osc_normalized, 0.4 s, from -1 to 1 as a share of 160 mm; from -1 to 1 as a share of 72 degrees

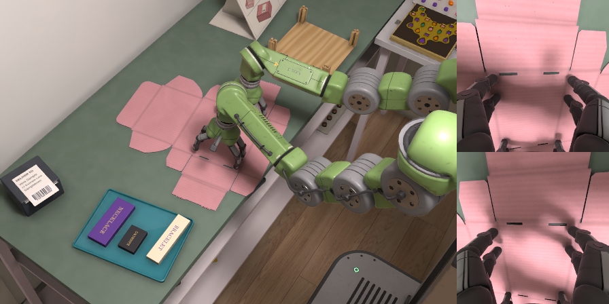R 661 -81 25, 13 2 -99, -97 -19 -13, 114, tips 18 -65 147, 18 66 147, -18 66 147, -18 -65 147. L 627 85 25, 13 2 -99, 97 19 13, 114, tips 18 65 146, 18 -65 146, -18 -65 146, -18 64 147. Base. Camera 58 916 1365, 33 -51 -80, -82 -57 3

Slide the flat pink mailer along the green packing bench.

[-0.264, -0.008, -0.038, -0.002, 0.035, -0.053, -0.81, 0.000, 0.000, 0.000, 0.000, 0.000, 0.000, 0.000, 0.000, 0.000, 0.000, 0.000, 0.000, -0.192, 0.006, -0.038, -0.002, 0.037, -0.052, -0.81, 0.000, 0.000, 0.000, 0.000, 0.000, 0.000, 0.000, 0.000, 0.000, 0.000, 0.000, 0.000, 0.000, 0.000, 0.000]
